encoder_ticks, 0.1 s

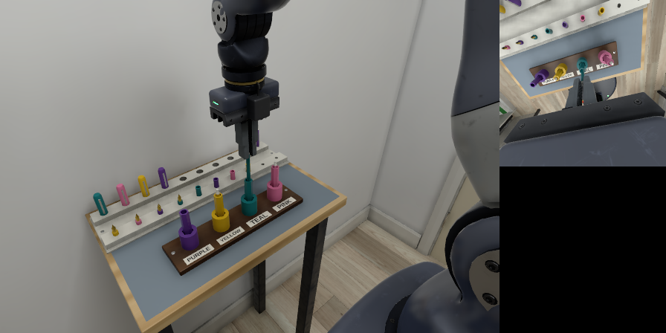R joints 3 29 97 0 54 -3, 463 -24 143, 0 0 -100, 0 -100 0, 6. Torso joints 517. Base. Camera 81 258 434, 66 -49 -57, -61 -79 -3
2086,2376,3153,2047,2664,2011,6,517,0,0,2048

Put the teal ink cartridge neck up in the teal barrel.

2085,2395,3160,2046,2638,2011,6,517,0,0,2048
